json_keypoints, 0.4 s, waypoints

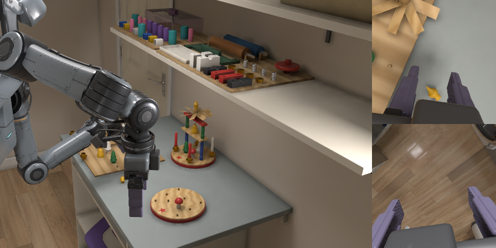R 541 -374 503, 0 0 -100, 0 -100 0, 94. L 406 540 131, 35 27 -90, 68 -73 4, 43. Base. Camera 617 -1176 1043, 3 91 -41, 100 -1 4
{"right": {"points": [540.5, -374.3, 623.1, 540.6, -317.3, 503.1, 540.5, -431.3, 503.1]}, "left": {"points": [365.0, 506.7, 239.1, 427.8, 516.5, 132.6, 385.1, 562.6, 130.2]}, "base": [0.0, 0.0, 0.000]}

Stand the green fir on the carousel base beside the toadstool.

{"right": {"points": [540.4, -374.2, 623.0, 540.5, -317.2, 503.0, 540.4, -431.2, 503.0]}, "left": {"points": [287.8, 598.5, 216.2, 343.5, 623.1, 108.1, 292.3, 659.6, 108.3]}, "base": [0.3, -0.1, 0.000]}
